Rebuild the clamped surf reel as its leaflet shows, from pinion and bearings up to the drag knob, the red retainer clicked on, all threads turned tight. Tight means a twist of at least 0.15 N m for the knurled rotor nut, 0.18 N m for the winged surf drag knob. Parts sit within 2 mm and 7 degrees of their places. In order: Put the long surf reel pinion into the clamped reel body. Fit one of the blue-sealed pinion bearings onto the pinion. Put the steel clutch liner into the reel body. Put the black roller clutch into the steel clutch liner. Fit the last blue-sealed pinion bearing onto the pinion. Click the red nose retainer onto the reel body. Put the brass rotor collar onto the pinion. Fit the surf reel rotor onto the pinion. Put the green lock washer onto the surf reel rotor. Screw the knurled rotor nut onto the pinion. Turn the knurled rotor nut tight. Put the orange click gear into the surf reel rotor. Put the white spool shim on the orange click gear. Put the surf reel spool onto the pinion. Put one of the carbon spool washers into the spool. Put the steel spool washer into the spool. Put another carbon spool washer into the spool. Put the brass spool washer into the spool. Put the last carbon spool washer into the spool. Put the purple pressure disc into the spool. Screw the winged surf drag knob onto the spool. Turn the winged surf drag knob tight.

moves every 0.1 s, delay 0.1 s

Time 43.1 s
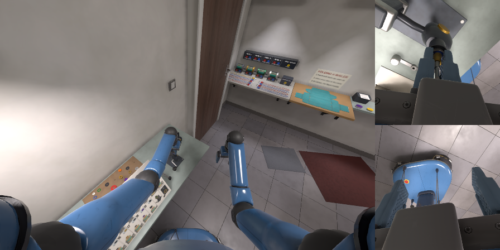C547 R557686347500600500600500498094e554653272 L474710377501600503598500478014e457639299

hold
hold
hold
hold
hold
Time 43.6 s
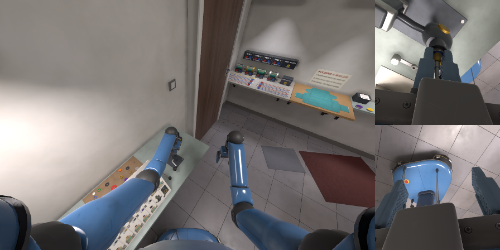C547 R557686347500600500600500498094e554653272 L475710377500600502598500478014e457638300

L498524495498492500500
L498524495498484500500
L498524494497478500500
L498521494497475500500
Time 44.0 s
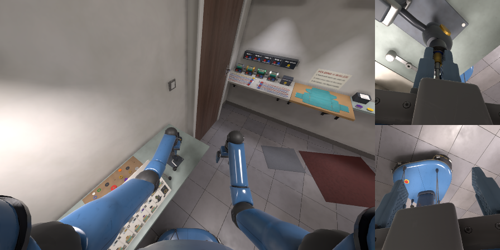C547 R557686347500600500600500498094e554653272 L474710376500600502600500494014e457639299

L498520494498480500500
L498520494
L498520494498511500500
L498520494498530500500
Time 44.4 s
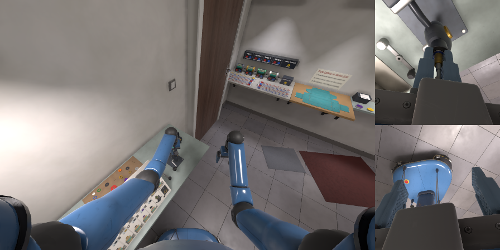C547 R557686347500600500600500498094e554653272 L474711376500600501599500513014e457638299

L498520495499541500500
L497520496499543500500
L497520497499536500500
L498520498499525500500
